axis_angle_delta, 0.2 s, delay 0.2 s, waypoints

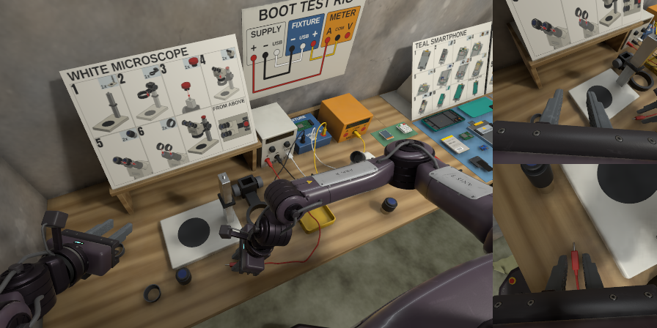R 392 134 25, 16 39 -91, 92 -39 -1, 22. L 488 361 229, 66 -47 -59, -58 -82 0, 35. Base. Camera 129 204 762, 60 -24 -77, -38 -92 -1

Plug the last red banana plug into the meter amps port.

right position: 0.0 0.1 -0.9; rotation: 0.91 -0.25 -0.34 0.2
left position: 0.0 0.0 0.0; rotation: 0.30 -0.55 -0.78 0.2
base: 0.0 0.0 0.0
